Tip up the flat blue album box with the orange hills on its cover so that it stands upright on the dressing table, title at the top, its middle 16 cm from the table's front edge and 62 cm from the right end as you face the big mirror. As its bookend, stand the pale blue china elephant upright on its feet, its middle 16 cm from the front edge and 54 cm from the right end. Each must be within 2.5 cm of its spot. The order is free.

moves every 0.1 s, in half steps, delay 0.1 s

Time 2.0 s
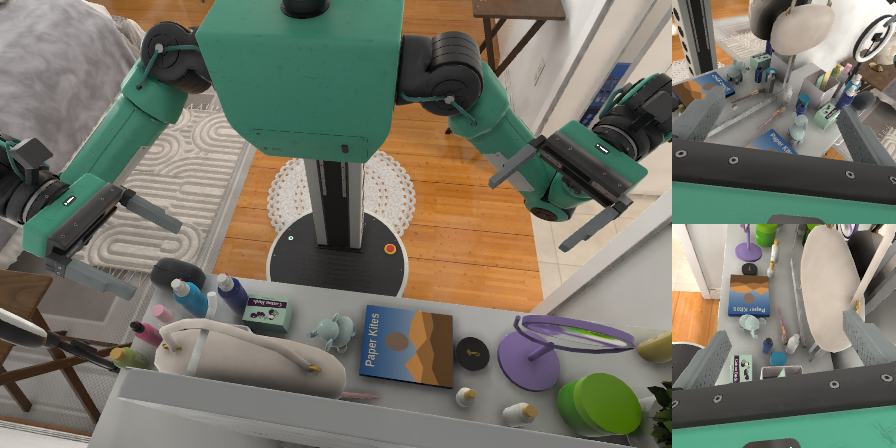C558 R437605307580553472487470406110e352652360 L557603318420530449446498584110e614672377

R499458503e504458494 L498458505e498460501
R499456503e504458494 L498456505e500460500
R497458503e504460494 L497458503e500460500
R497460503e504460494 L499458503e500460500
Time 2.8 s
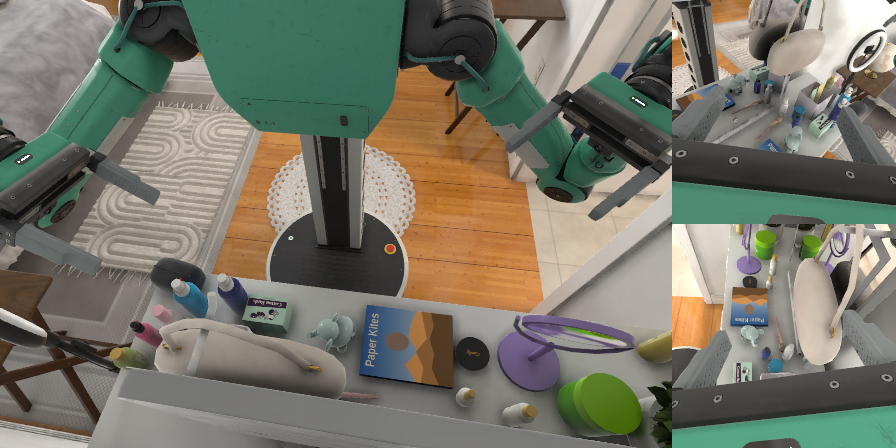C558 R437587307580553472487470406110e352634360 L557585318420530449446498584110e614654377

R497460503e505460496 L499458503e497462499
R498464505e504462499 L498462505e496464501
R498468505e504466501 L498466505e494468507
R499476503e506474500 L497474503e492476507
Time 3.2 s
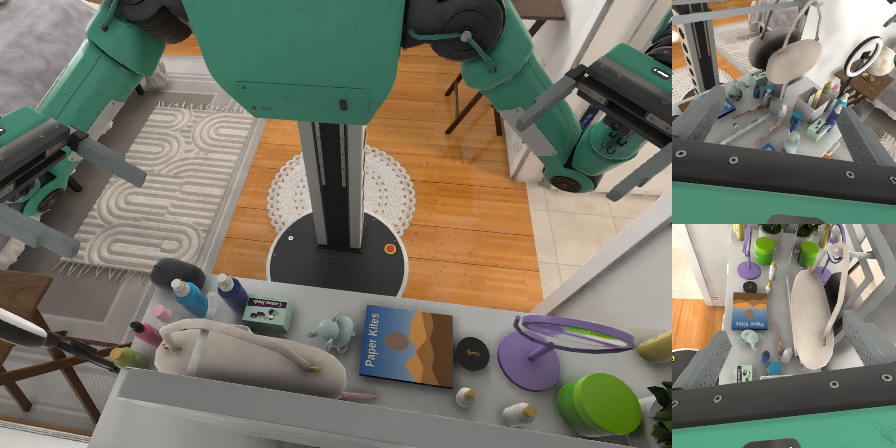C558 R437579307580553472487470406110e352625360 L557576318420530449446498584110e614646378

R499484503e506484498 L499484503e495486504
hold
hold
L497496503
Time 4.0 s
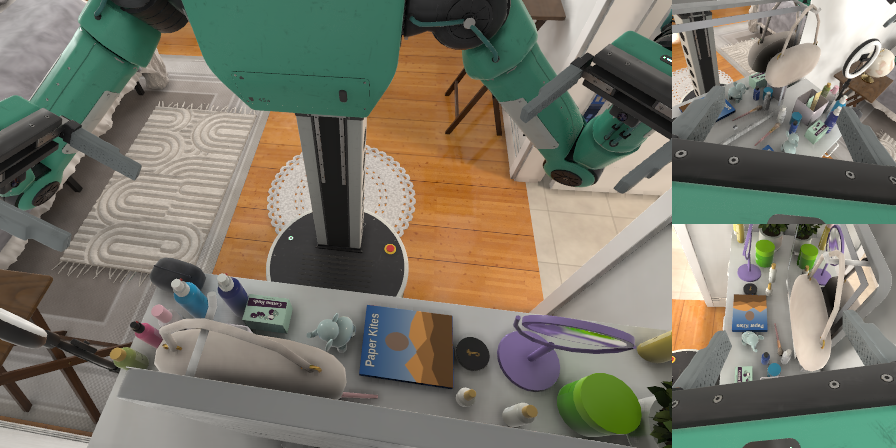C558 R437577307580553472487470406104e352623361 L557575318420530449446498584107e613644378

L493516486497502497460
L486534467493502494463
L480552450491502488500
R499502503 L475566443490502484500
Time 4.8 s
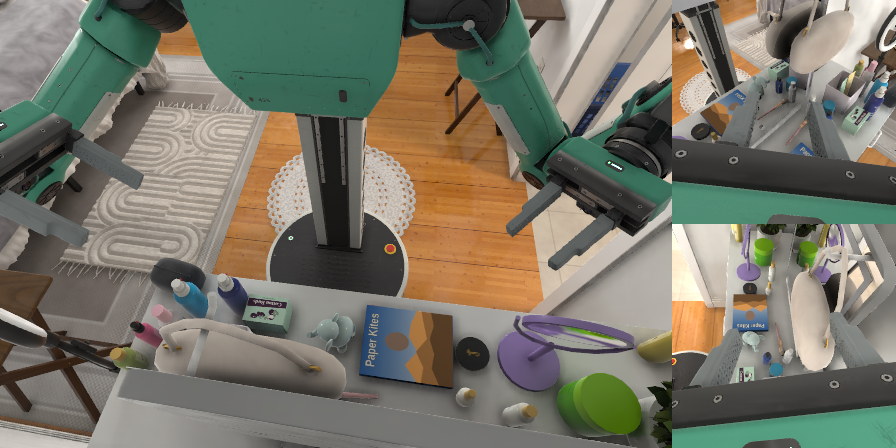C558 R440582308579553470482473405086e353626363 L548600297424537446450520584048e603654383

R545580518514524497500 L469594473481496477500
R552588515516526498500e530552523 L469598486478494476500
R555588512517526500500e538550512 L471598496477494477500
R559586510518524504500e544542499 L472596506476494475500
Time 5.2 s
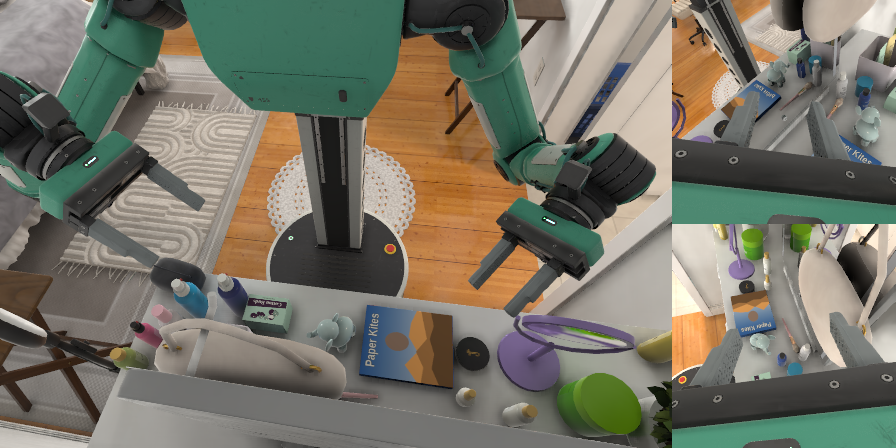C558 R451601310573556462464485408086e358637369 L542622293433540437452542577048e592661397

R562584507520524508500 L472596517476492475500
R565582502519526510500 L474592527477492477500e432514606
R568580499517526513500 L474590535477492477500
R570576494517526517500 L477588541476492475500
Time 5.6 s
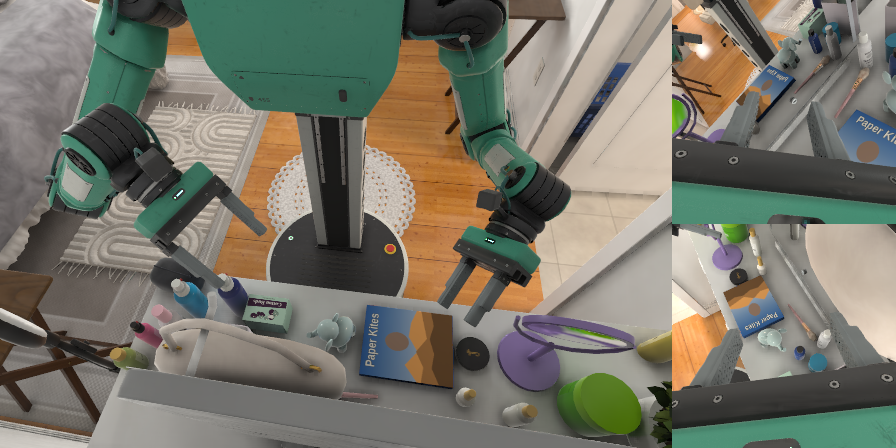C558 R466619310561567458447495415086e370645366 L536643297445539426458563565048e578664421

R572572488516526520500 L479588546477492477500
R572570487513526519500 L480584550477492479500
R573568484511526519500 L479580554475492477500
R573568484509526520500e572482440 L482578560475494477500
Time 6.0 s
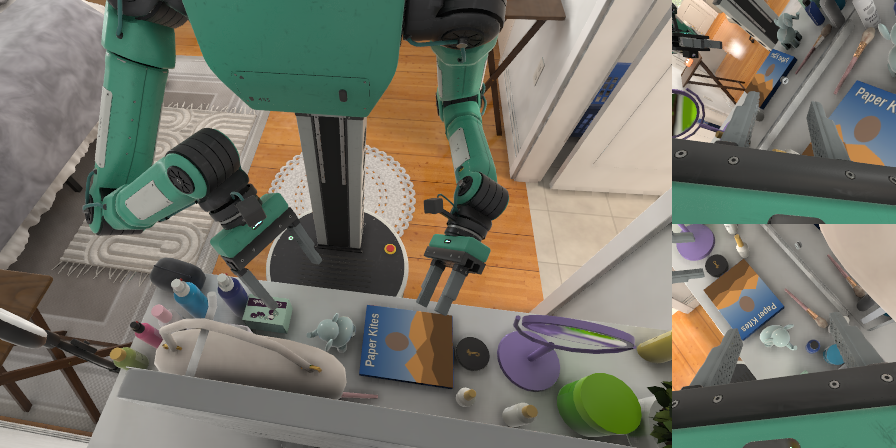C558 R483635306542579456432495427086e390649356 L532662308456533416468581549048e568656446

R572568482509526518500e552456426 L484574561478494480500
R567568480506528515500e548448427 L485570559479494482500
R567572480502528512500e554448433 L488570560478496480500
R563574481501528508500e556452443 L491568563479498482500
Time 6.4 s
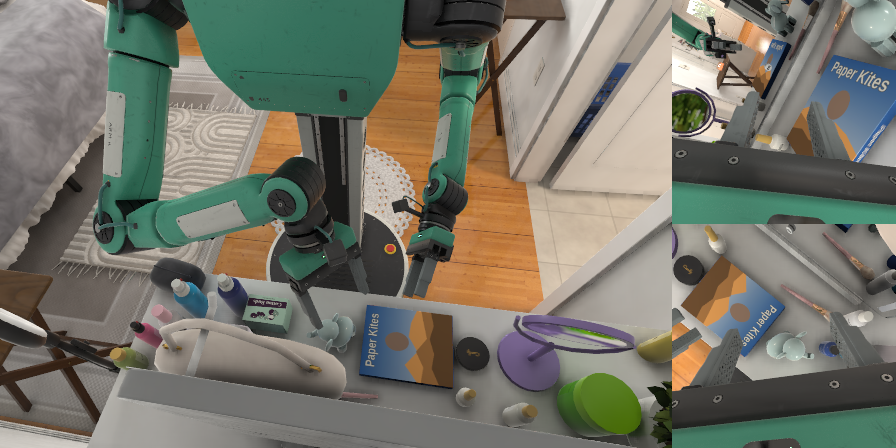C558 R499651302521585452419488443086e401639341 L529679321464524410479592533048e576644458

R562576484499528504500e561456450 L492566565477498483500
R559578487500528500500e564460460 L491566567475500484500
R555582488499528496500e567466467 L491566569475502484500e558494466
R552586492497528492500e566472476 L493564569476504486500e557504452
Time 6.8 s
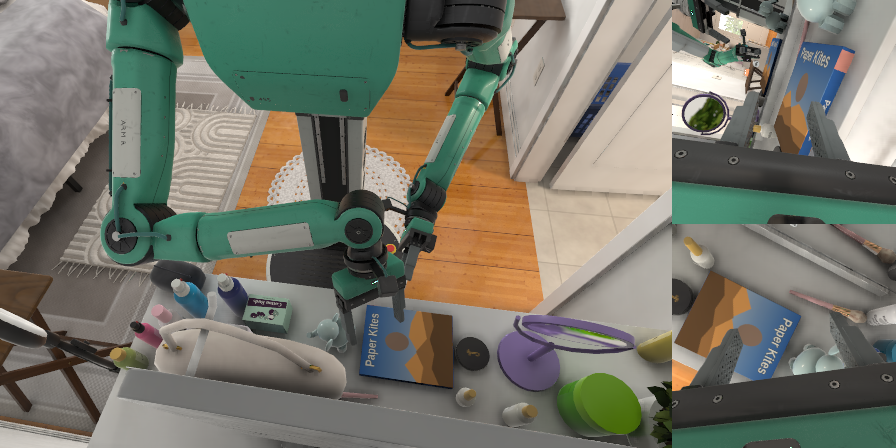C558 R513669298509585448409486462086e415630332 L528694335467512406492598515048e590639454

R551590494496530489500e567478484 L496564565476504487500e548512444
R547588495496528484500e566482489 L499550549479504490500e536514446
R542584499498526482500e562484494 L499532532485504495500e520512461
R530568502498522484500e554486497 L500516517492504496500e510508479
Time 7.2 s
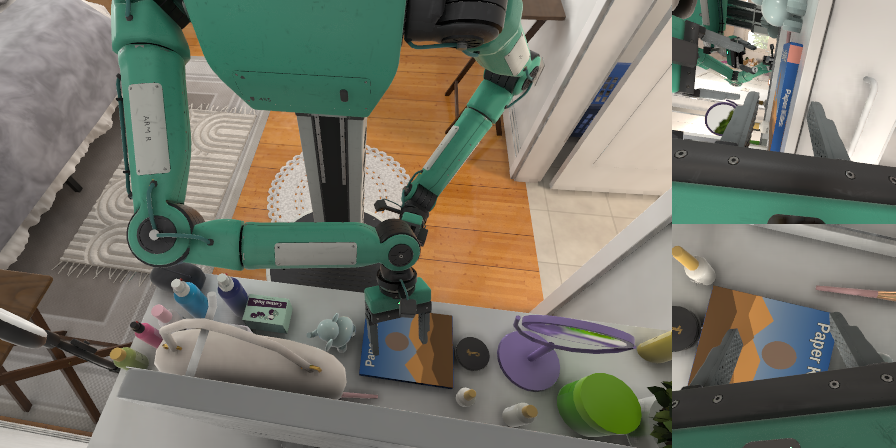C558 R524689297505583444402495483086e429626329 L528705346465500406499600501048e597642444

R518544504498514490500e535496502 L498504507
R508524504500506494500 L497500503
hold
hold
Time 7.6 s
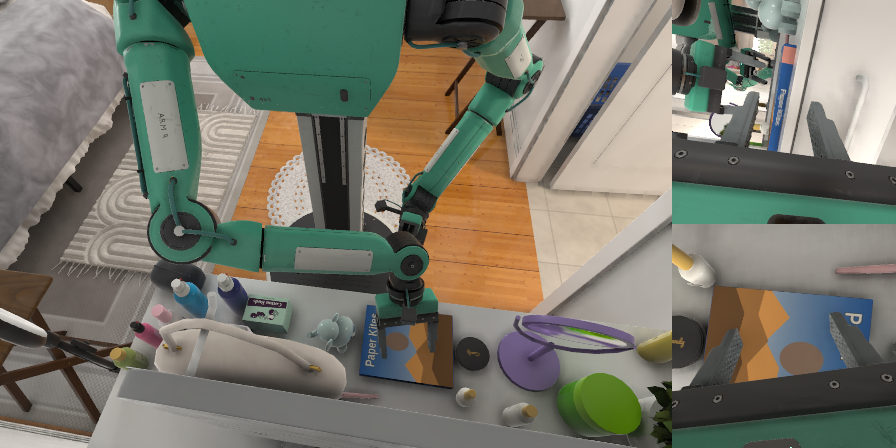C558 R527695297506582443401500490086e433626330 L527706347464500407500600500048e598642444

R499498503500500500500
hold
hold
hold
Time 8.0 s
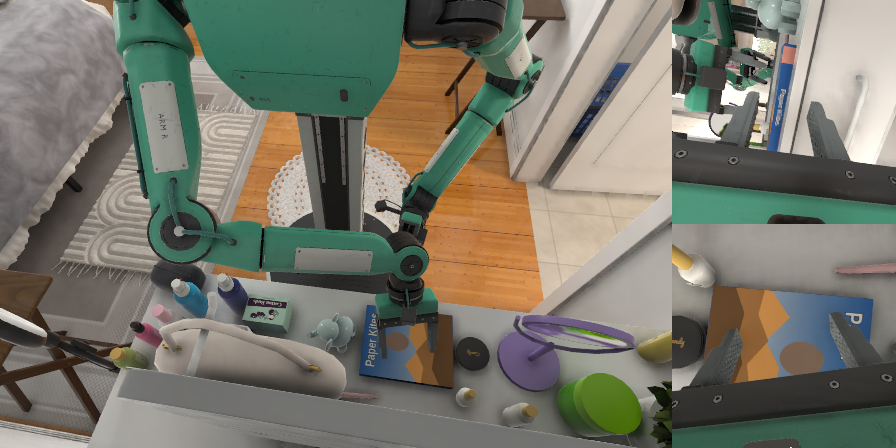C558 R527695297506582443401500490086e433626330 L528706347464500407500600500048e598642444

R497498503 L497498503
hold
R497498503
hold
hold
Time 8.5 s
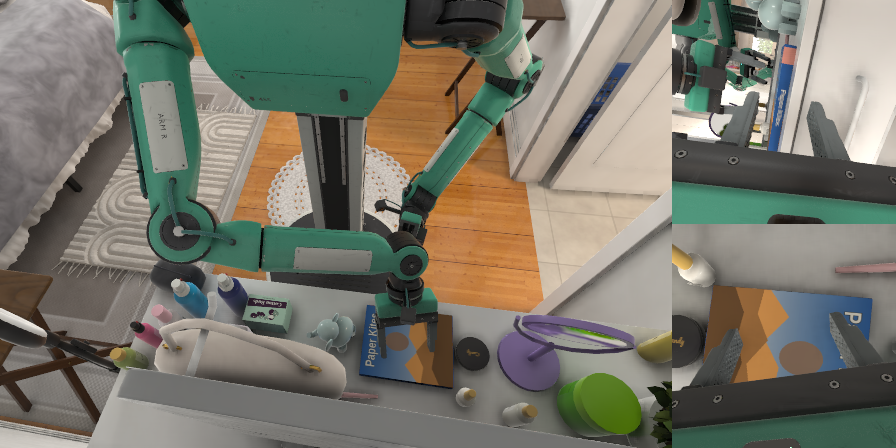C558 R527695297506582443401500490086e433626330 L527706347464500407500600500048e598642444

R499506503
R499516503
R499524503 L497500497
R499528503 L497500491
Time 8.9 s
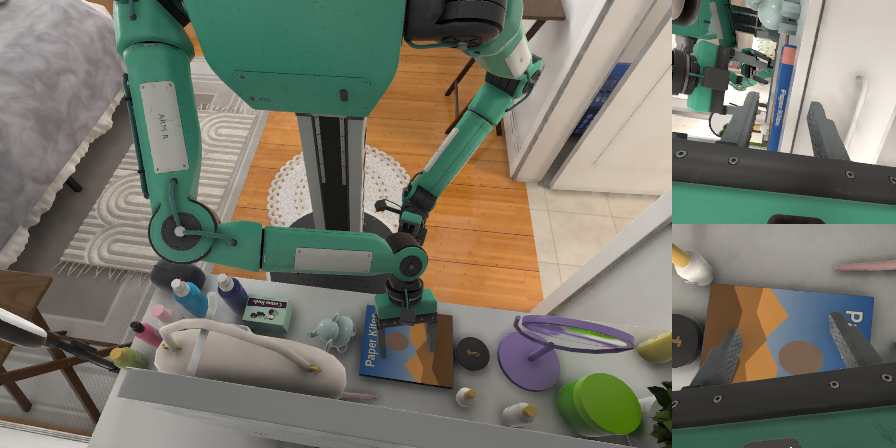C558 R527698297506582443401500490086e433628331 L527706347464500407500600500048e597642444

R499524503 L494500483
R497518503 L492500477
R498510507 L490500474
R499508515 L490500474
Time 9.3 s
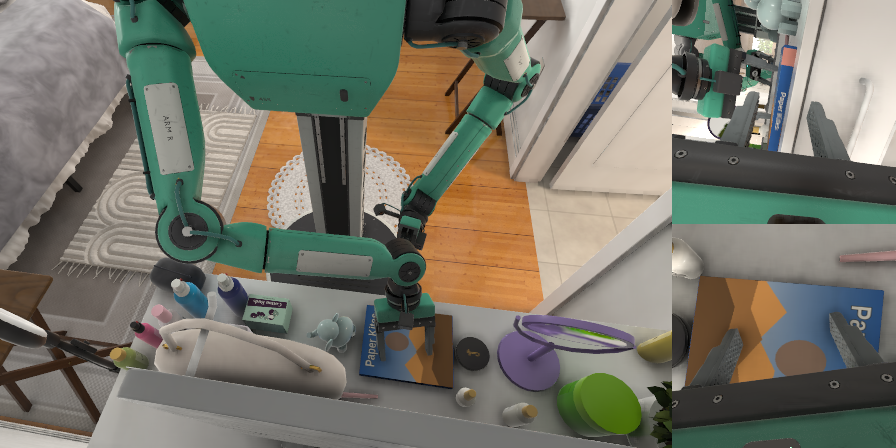C558 R527702297506582443401500490086e434629332 L526706343464500407500600500048e596645441

R503508533 L490500474
R506508551 L491498476
R507508559 L494498483
R508508563 L495500487
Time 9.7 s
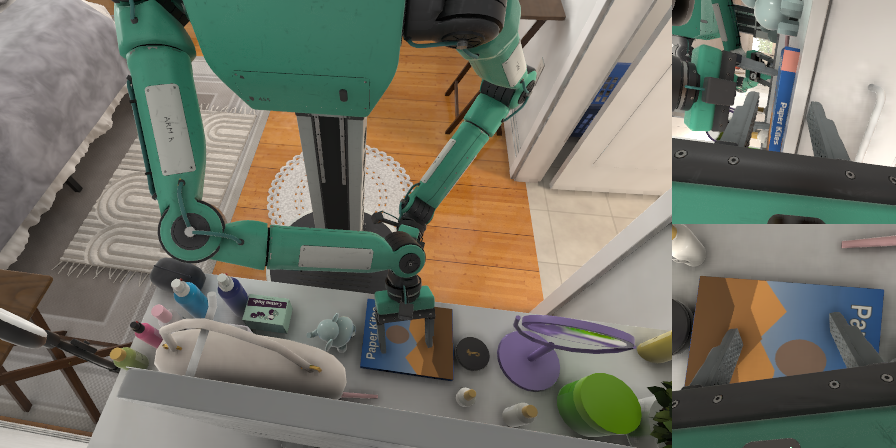C558 R528702304506581442401500490086e435632334 L524706337464500407500600500048e595647439

R508508563
R509508560e517512513
R506508551e516508509 L499498503
R503508537
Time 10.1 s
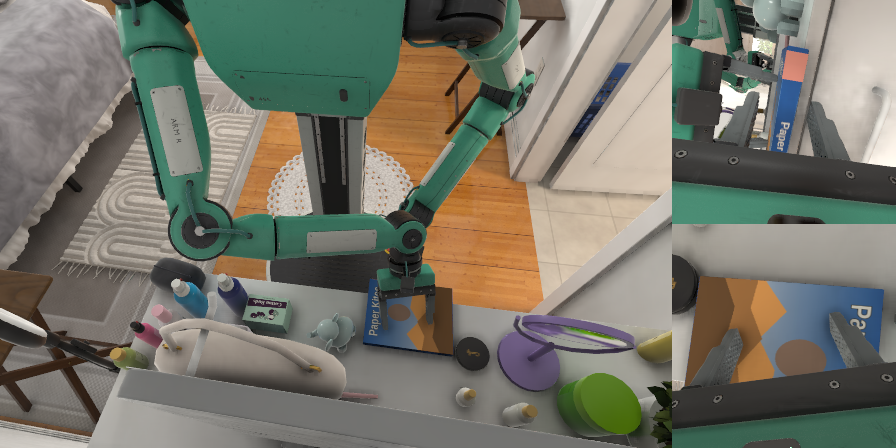C558 R530702316506581442401500490086e437634336 L524706335464500407500600500048e594648438

R499508522
hold
R498508507
hold
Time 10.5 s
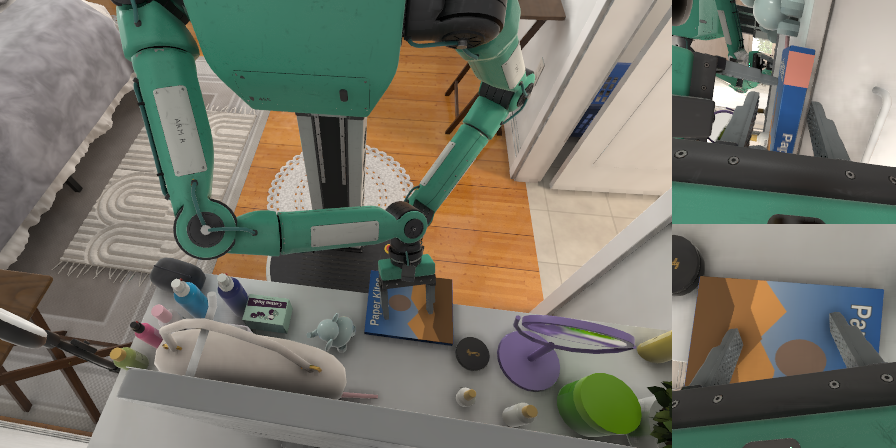C558 R531702319506581442400500490086e437634337 L524706335464500407500600500048e594648439

L499500503500500500460
R498502507 L499500503500500500460
R498494507 L499498503500500500460
R498476505 L498498501500500500473
R496456501
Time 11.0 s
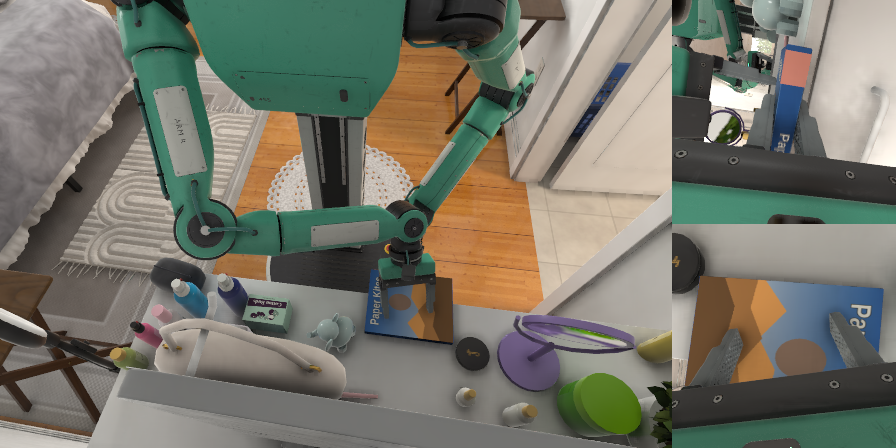C558 R531701320506582443401500490086e437634336 L524706336464500407500600500018e594648439

R485446501503506501500
R471444502505512502500e492472479 L499498503
R454444502508518504500e486456469
R437448504510526505500e478456468
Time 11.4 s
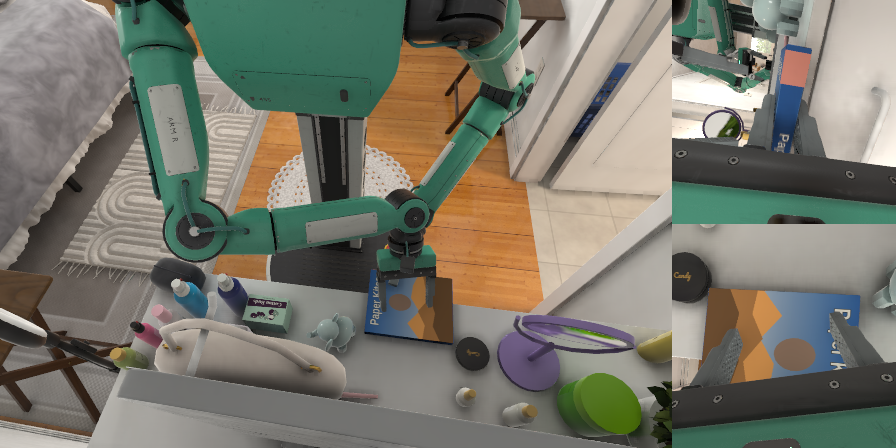C558 R526689320502583445400499496086e434627331 L524706335464500407500600500018e594648439

R424456507508530504500e470448464 L498494501
R416466509503532501500e466444466 L498488501
R411472513497534499500e465442468 L499478503499500503500
R408478517495534498500e467436469 L499468503499500504500
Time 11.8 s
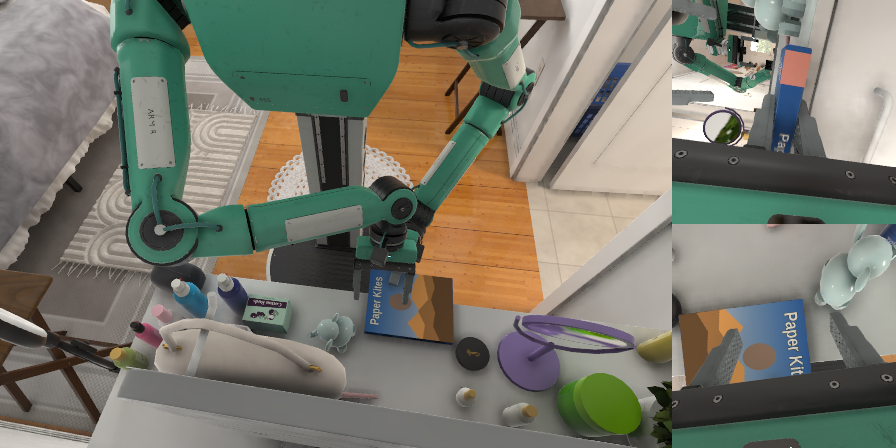C558 R510681321489585449402498518086e426616324 L524704335464500407500600501018e595647439

R413480517494532500500e476432470 L499456498500500513500
R423480516494530502500e480446480 L498450494501500521500
R443486512496522501500e480476492 L500450489502500529500
R463492509498514501500e484492497 L500452487503500533500
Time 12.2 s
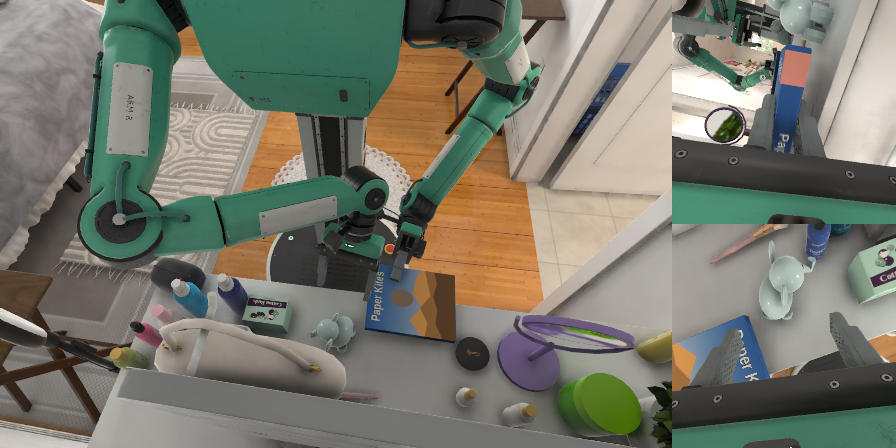C558 R492676324478583449408500539086e420605319 L524695334464498407487599503018e599644440

R481496507e494500500 L500454483504500535500
L501452480502500535500
L503454478502500535500
L503458478504500535500
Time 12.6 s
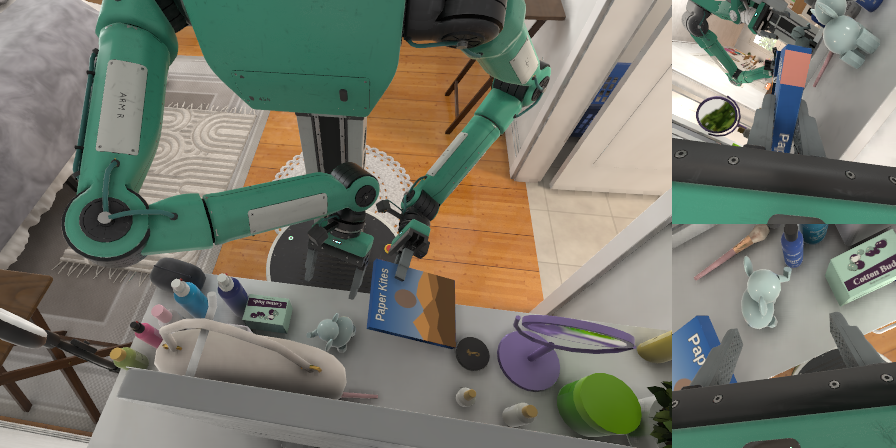C558 R489675324476583450410500543086e418605319 L524685330465492407460592507018e602643436

R497500503500502500500 L504460477504500535500
L506464475504498535500
L507466472504498535500
L507468472504500535500
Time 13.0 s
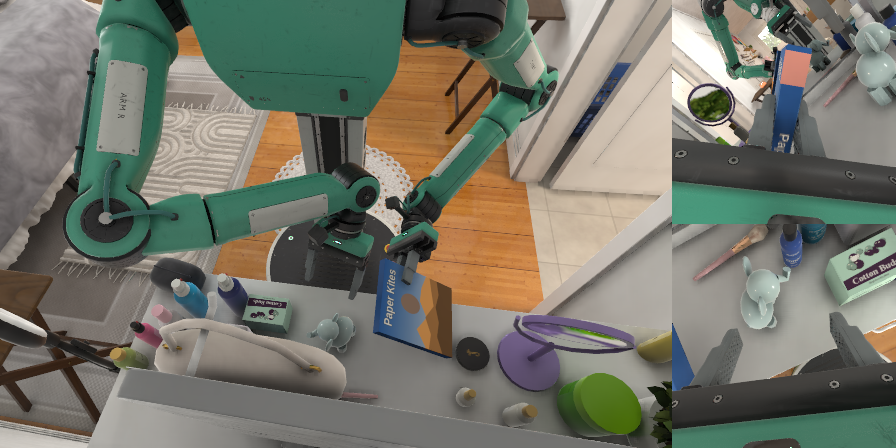C558 R489676325476583450410500544086e418605319 L526677324469487406437577510018e604644432

L506472470504500535500
L508476469502500535500
L508480469503500533500
L507484468504500535500
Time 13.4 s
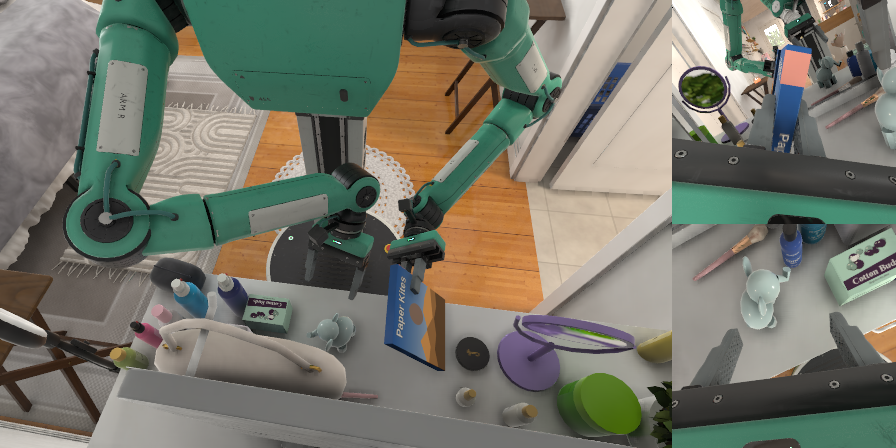C558 R489676324476583450410500544086e418605319 L528672317473483405418556513018e605645427

L507488468504500535500
L507490466504500535500
L506494464504500535500
L504498464504498535500
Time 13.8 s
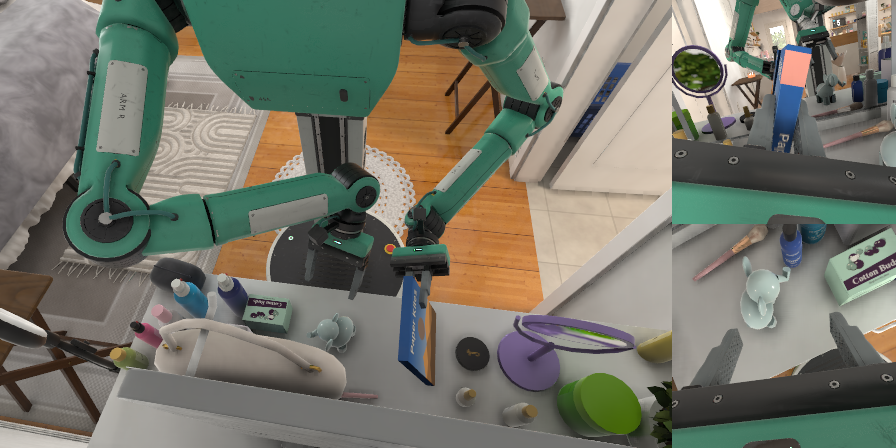C558 R489676324476583450410500544086e418605319 L530670308478480405406532515018e604649421

L505500466504498535500
L503504467505500532500
L501504474503500525500
L500502483502500516500
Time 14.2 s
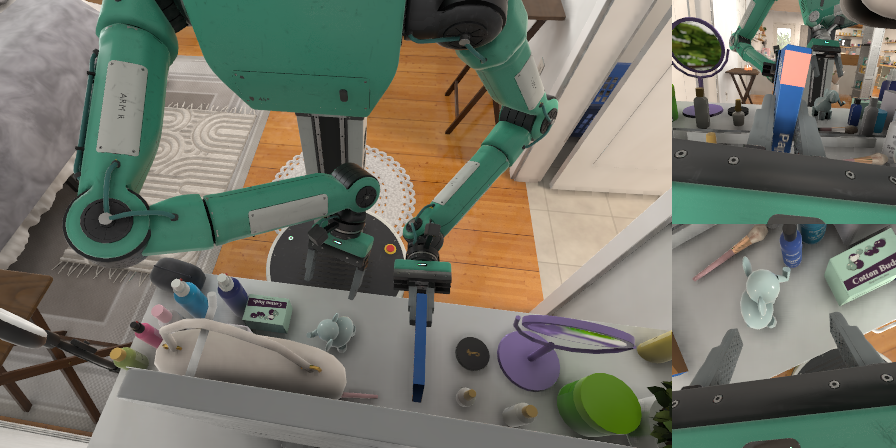C558 R489676325476583450410500544086e418605319 L531670300483479404401506516018e601652416

L500500494501500508500
L500498500499500503500
hold
hold
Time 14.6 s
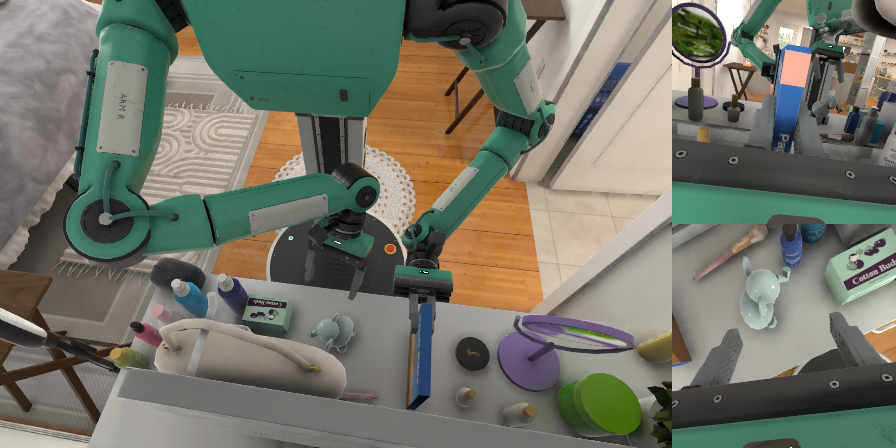C558 R489676325476583450410500544086e418605319 L531671299485479403401500516018e601653415

hold
L497502503
L497506503
L499508503
L499508503
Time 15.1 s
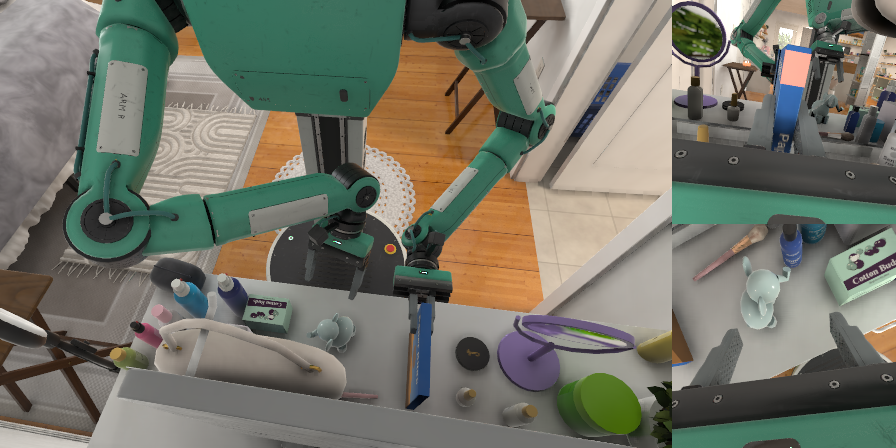C558 R489676325476583450410500544086e418605319 L531672299485479403401501516018e601653415

L498506501
L498506501
L499508503
L499508503
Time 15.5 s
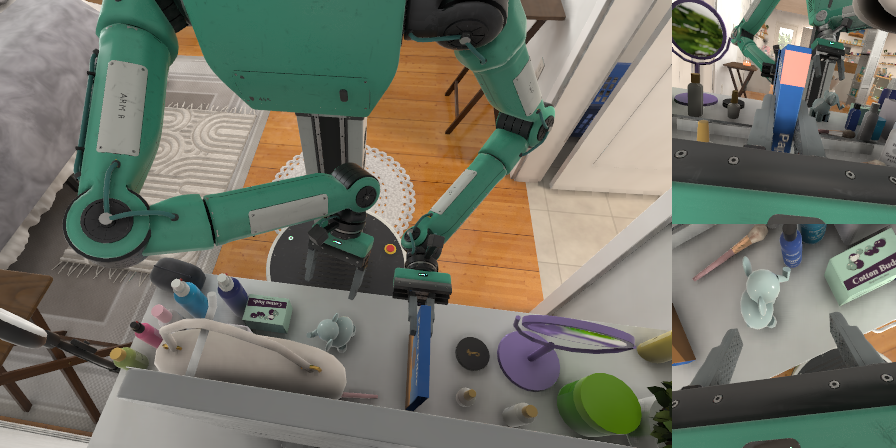C558 R489676325476583450410500544086e418605319 L531674299485478404401500516018e600653414

L498496501
hold
L499498503
hold
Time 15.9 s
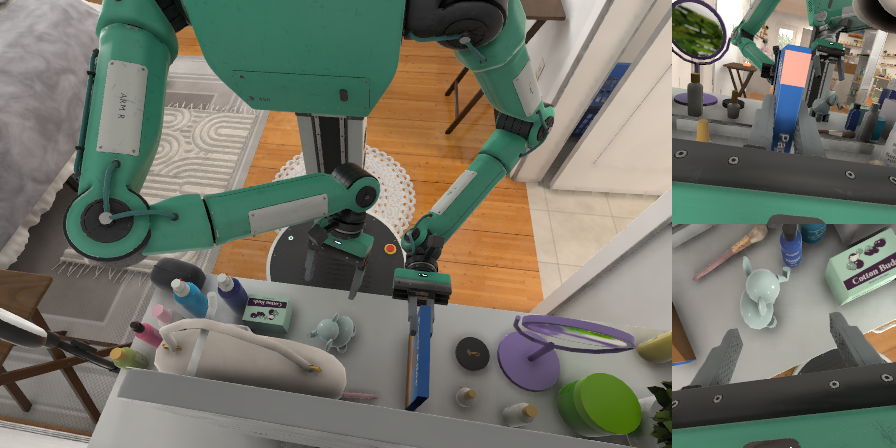C558 R489676324476583450410500544086e418605319 L531674299485479404401500516018e601653414

L499498503500500500500
hold
hold
L497500503500500500537
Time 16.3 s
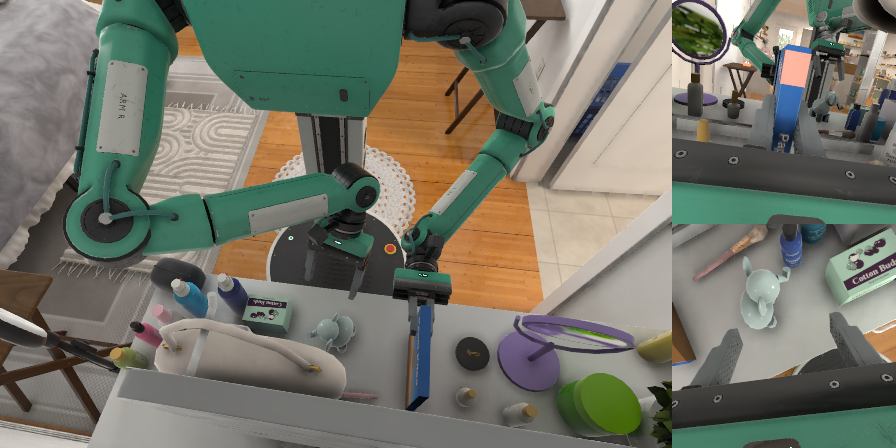C558 R489676324476583450410500544086e418605319 L531674299485478404401500516018e601653414

hold
L499500503502500499500
L499498503
hold
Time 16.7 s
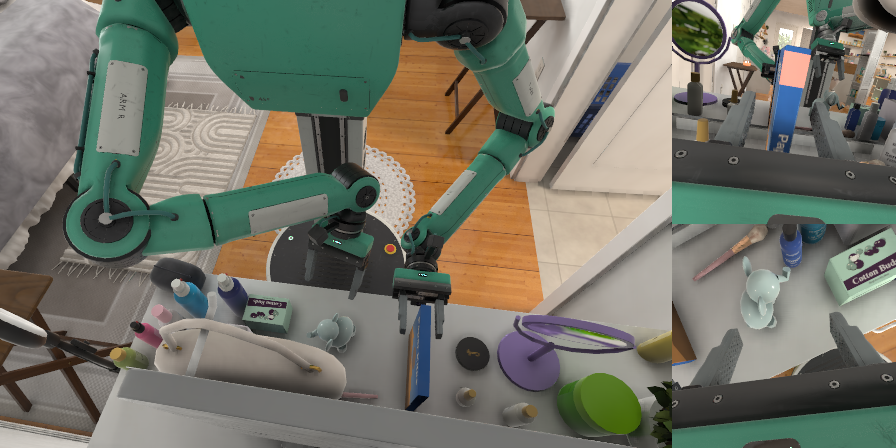C558 R489676325476583450410500544086e418605319 L531674299485479403401500516055e600653414

hold
hold
hold
hold
L499502509
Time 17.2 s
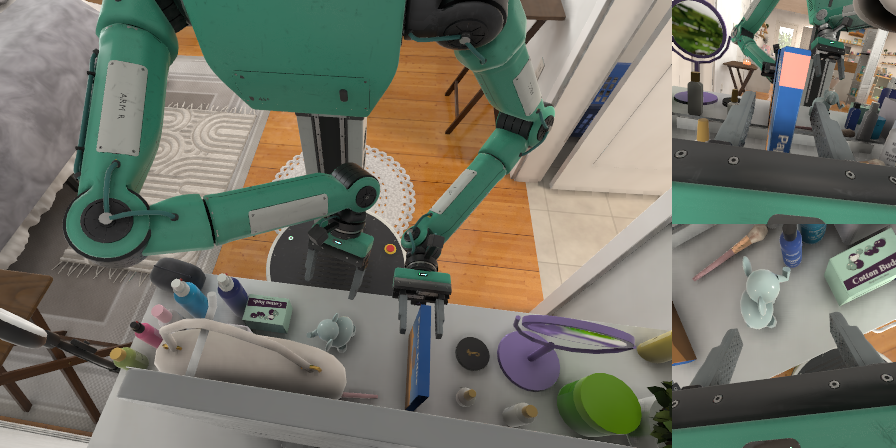C558 R489676325476583450410500544086e418605319 L531674299485479403401500516055e600653415

L502504516
L503508531
R501500502 L506510545
R507508495 L512512551
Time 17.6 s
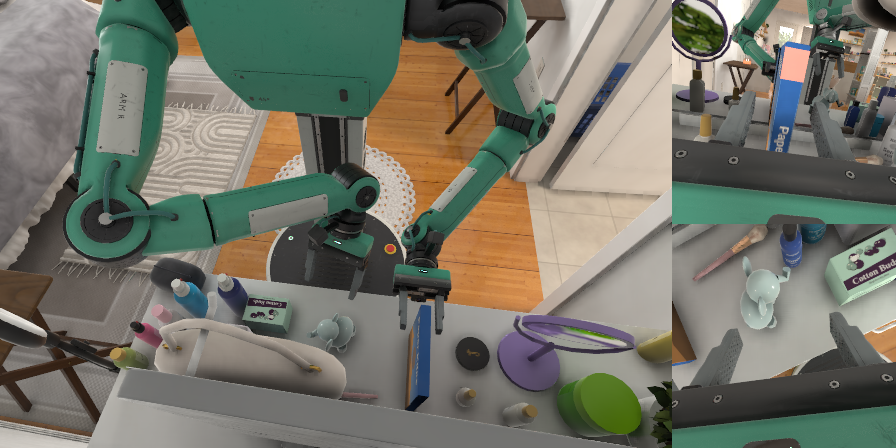C558 R489676324476583450410500544086e418605319 L532676303485479403401500516055e602651418

R516520486500498500500 L519514553
R525534476 L537516548
R529544470499498498500 L554514544
R521540475 L564512541
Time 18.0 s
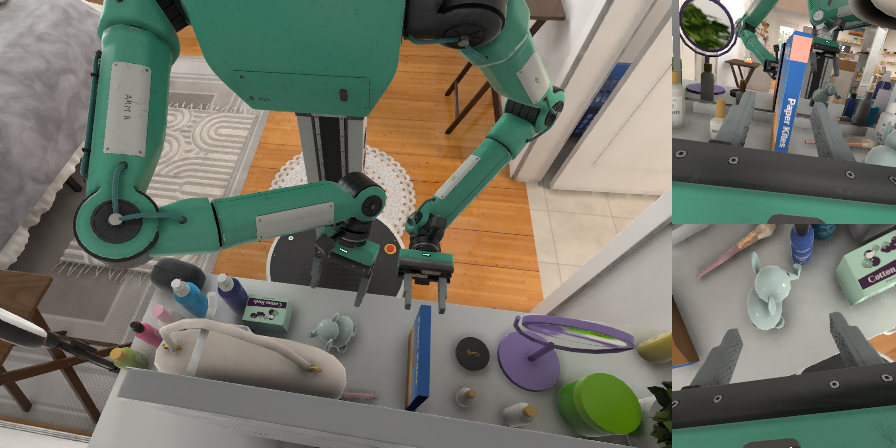C558 R494681320476583450410500543086e422608320 L539679314484480403401500516055e609644422

R512530485500498500500 L568510539
R504516494 L552506530
L531504521
L514502510
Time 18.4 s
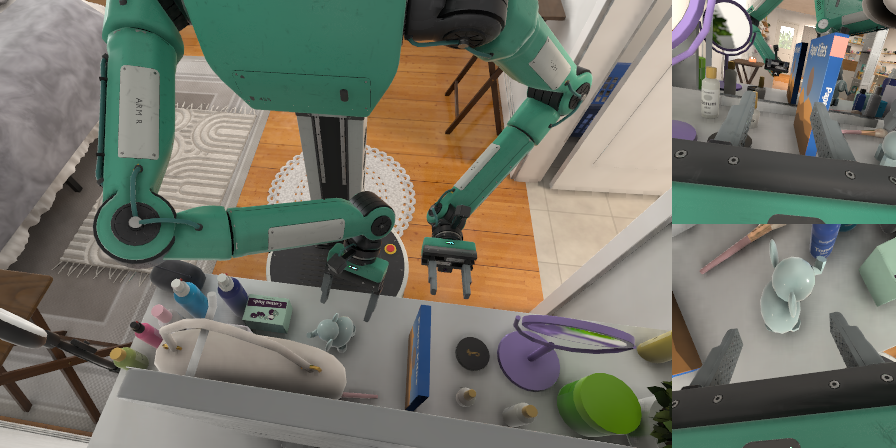C558 R496687317476583450409500542086e424610321 L551681321484479403401500516055e616636423

hold
hold
hold
hold
hold
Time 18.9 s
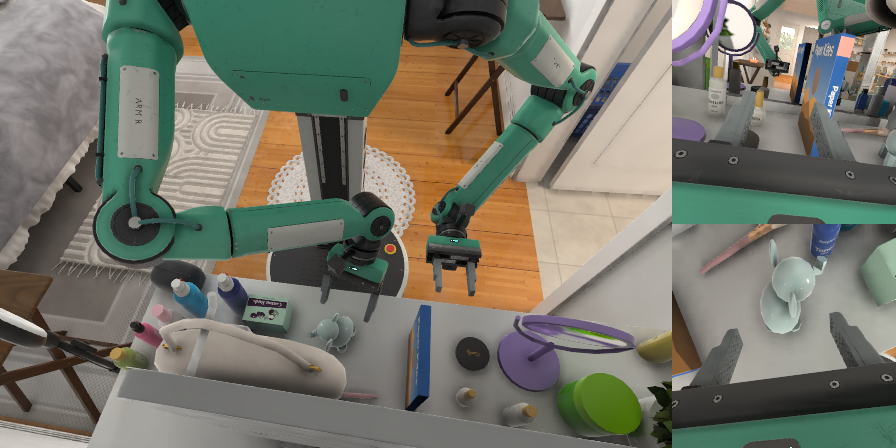C558 R496687317477583450409500542086e424610321 L553682322485479403401500516055e617636423

hold
hold
R497506497
R495514491
R490528484500502500500
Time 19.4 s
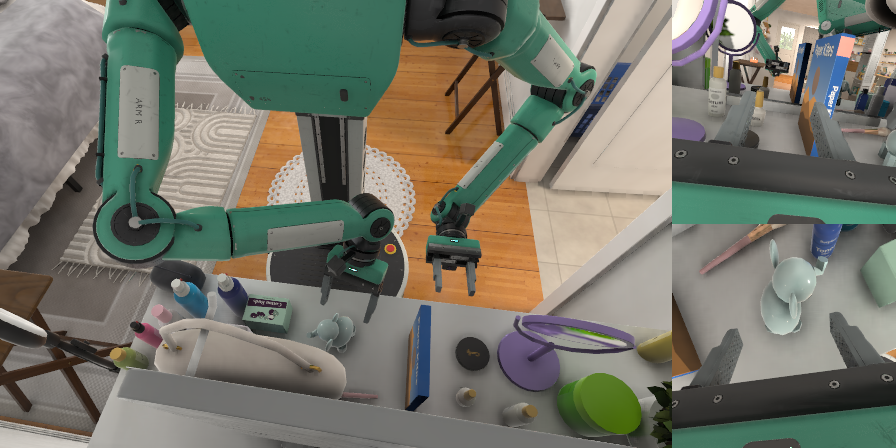C558 R496689316477583450409500542086e424610321 L553682322485479403401500516055e617636423

R486538480 L499498503
R485542478
R487542475
R488536479e503508503
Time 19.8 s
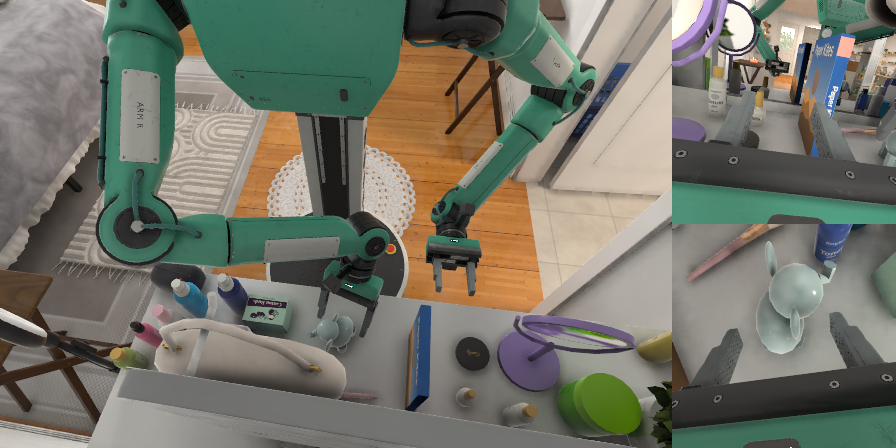C558 R493698310476583450410500543086e422614323 L553682322485479403401500516055e617636423

R491526486
R493516492
R494510496
R497504499
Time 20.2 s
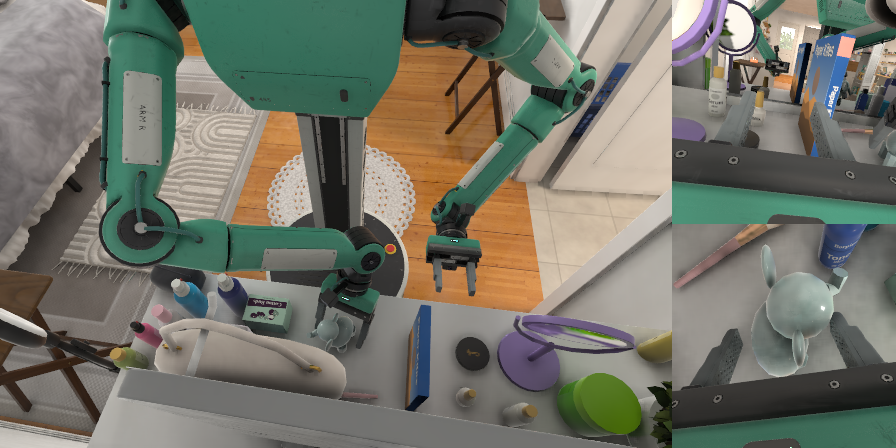C558 R492702307476583450410500543086e422615323 L553682322485479403401500516055e617636423

hold
hold
R499500503500500500460
R499500503500500500460
R499498503500500500460
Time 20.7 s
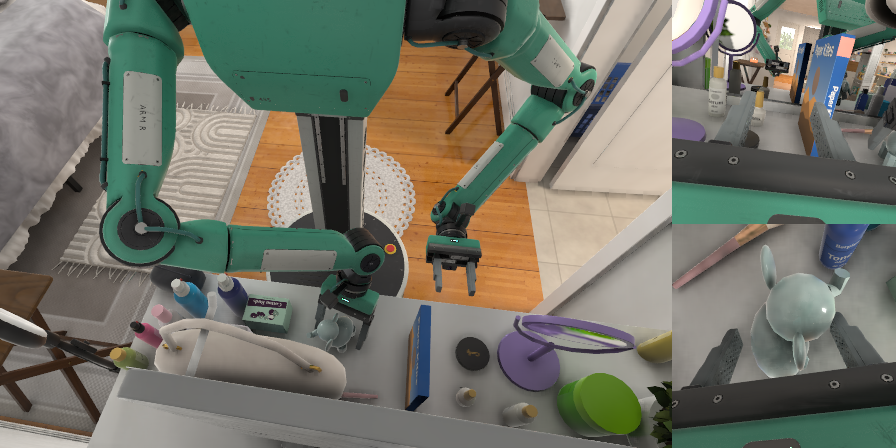C558 R492703307476583450410500543074e422615323 L553682322485479403401500516055e617636423

R499498503497500499460
R496500501497500499460
R497500503500500500490
R499500503500500500490
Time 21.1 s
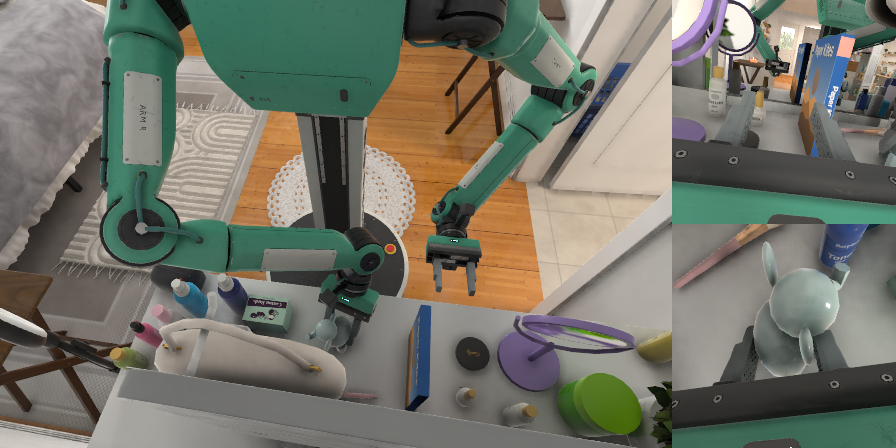C558 R492703307476583449410501543047e422615323 L553682322485479403401500516055e617636423

R499496503500500500490
R499490503
R500480500500498500500
R504474499500494500500
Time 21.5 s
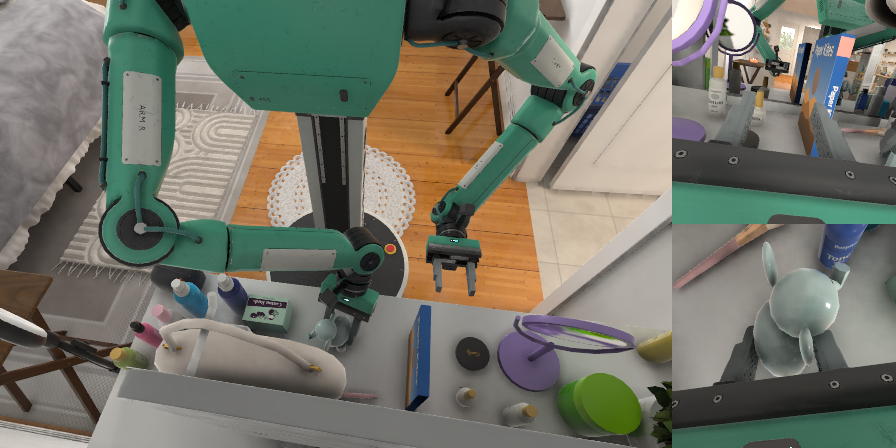C558 R492701307476583450410500543047e421614323 L553682322485479403401500516055e617636423

R509474495500486500500
R514478491500476500500
R517484487500468500500
R519488487498464501500
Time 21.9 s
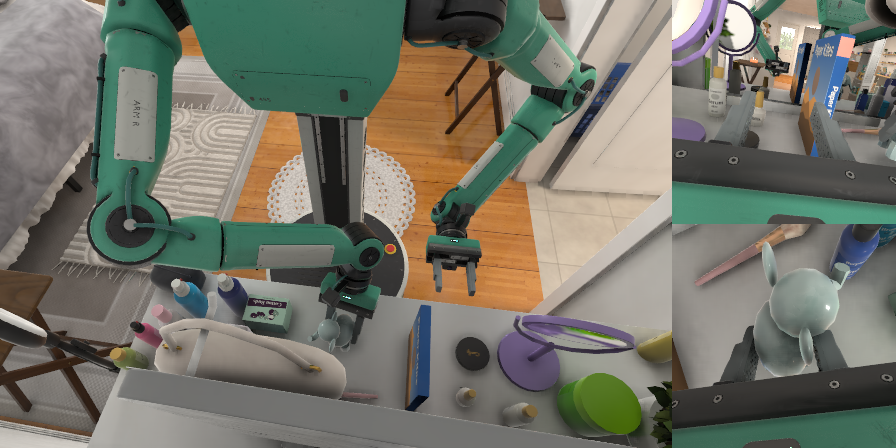C558 R495697306483583447405500530047e420609321 L553682322485479403401500516055e617636423

R521490488499464498500e503472490
R521492488499464498500e498470490
R519494487500464500500e499474492
R520494486500464500500e497476492
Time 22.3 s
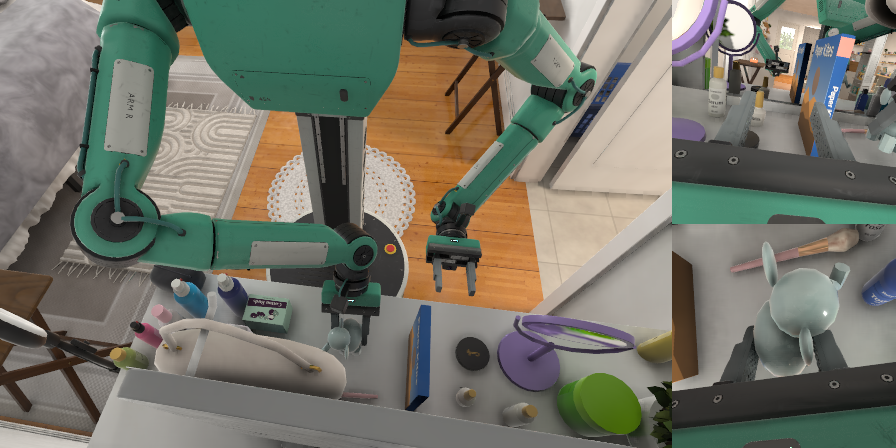C558 R499695302499583444400500502047e419603318 L553682322485479403401500516055e617636423

R519494489500466500500e500478494
R519496489499464498500e498478494
R519498489499464498500e498480494
R519500487500464500500e501484496
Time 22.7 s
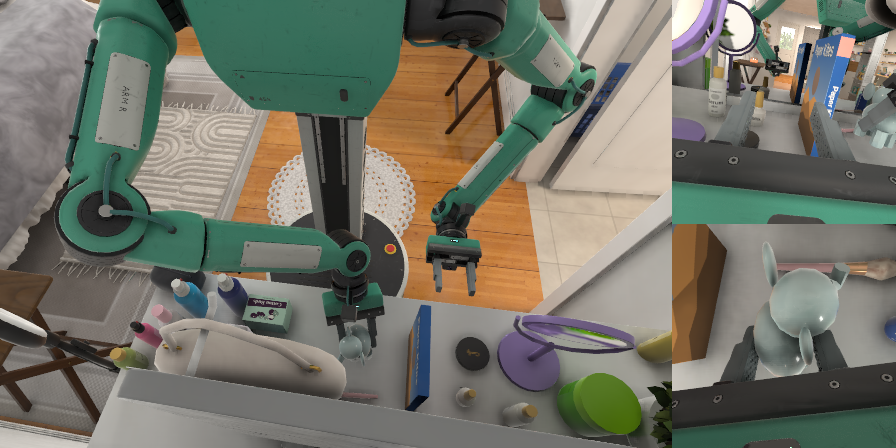C558 R504695299514583446403500475047e418598317 L553682322485479403401500516055e617636423

R522504484500466500500e505484496
R527508481499466498500e516486496
R527514481499470498500e513500500
R524518483500478500500e507524506
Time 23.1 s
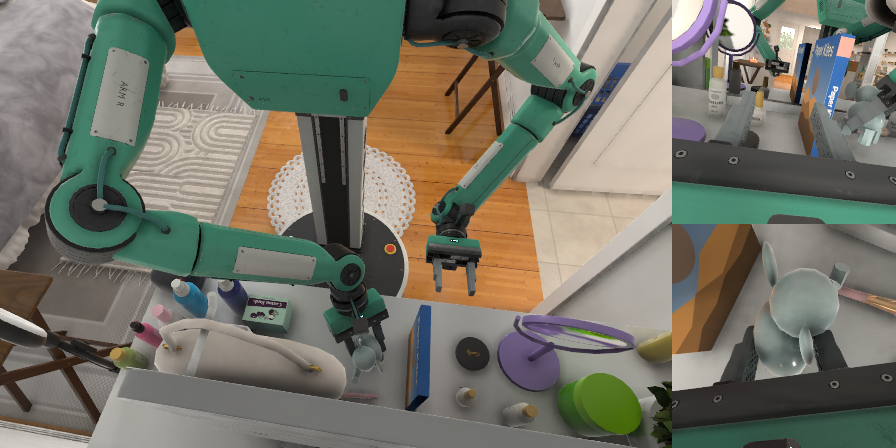C558 R510696295528583451413500451047e419595317 L553682322485479403401500516055e617636423

R515518488500488500500e501532508
R505514496e508522505
R501506502499498498500
R499500503
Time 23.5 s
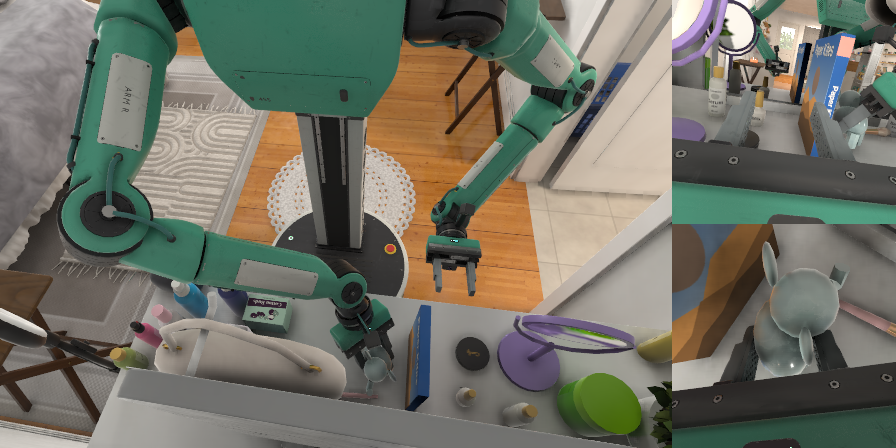C558 R513700292532583454417500444047e419600318 L553682322485479403401500516055e617636423

hold
hold
hold
R499502503
R499506503
